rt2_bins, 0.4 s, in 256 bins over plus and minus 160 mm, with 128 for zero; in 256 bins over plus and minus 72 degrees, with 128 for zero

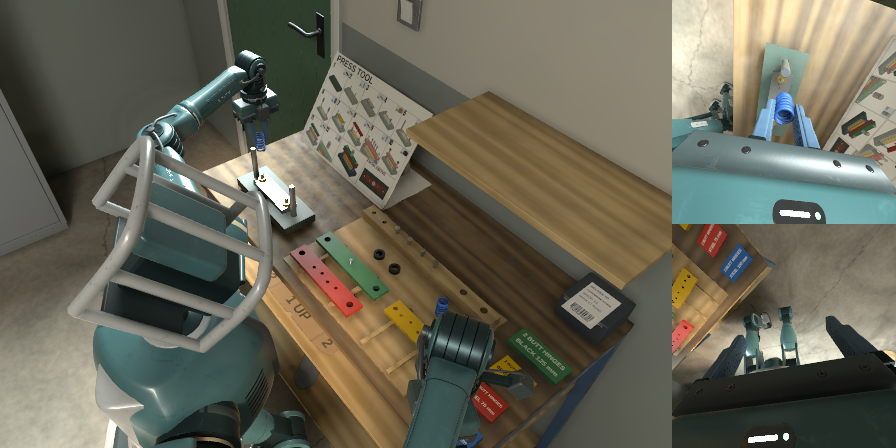R 375 -181 337, 0 0 -100, 0 -100 0, 110. L 158 726 190, 0 0 -100, 88 48 0, 25. Base. Camera 194 -481 1055, 10 70 -71, 99 -14 0

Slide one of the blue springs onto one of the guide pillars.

0 128 128 128 128 128 128 0 112 148 125 128 128 128 224 128 128 128
